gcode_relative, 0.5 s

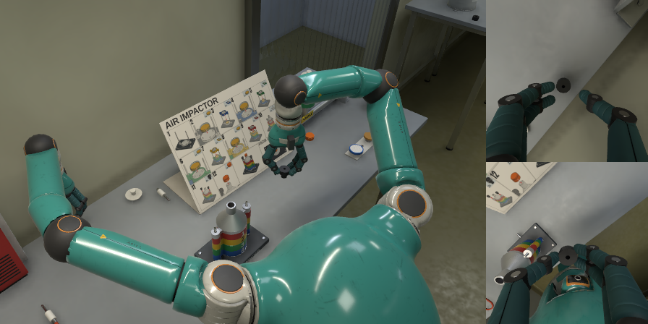R 337 -57 224, -1 -1 -100, -30 -95 1, 20, tips 0 -19 145, 12 18 147, -12 17 146. L 602 481 68, 1 0 -100, 62 79 0, 36, tips 0 27 145, 12 -26 146, -12 -26 146. Base. Camera -299 388 957, 65 -33 -68, -46 -89 0

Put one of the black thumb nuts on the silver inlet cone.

T1 G91 G1 X-0.2 Y101.8 Z-6.0 A0.0 B0.0 C0.0 S4.6
T2 G91 G1 X0.0 Y0.0 Z0.0 A0.0 B0.0 C0.0 S36.0
